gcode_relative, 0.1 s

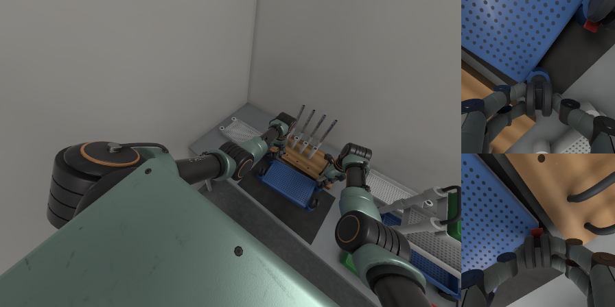R 632 -121 77, 0 0 -100, 79 -61 0, 23, tips 0 -20 145, 12 19 146, -12 20 147. L 630 151 76, 0 0 -100, -56 83 0, 23, tips 0 21 145, 12 -19 146, -12 -19 146. Base. Head 37 55. Camera 112 44 768, 45 35 -82, 61 -79 0

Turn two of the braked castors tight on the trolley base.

T1 G91 G1 X0.6 Y-1.4 Z-0.1 A0.0 B0.1 C-12.1 S8.2
T2 G91 G1 X0.2 Y-1.9 Z0.8 A-0.2 B0.3 C-12.0 S8.4
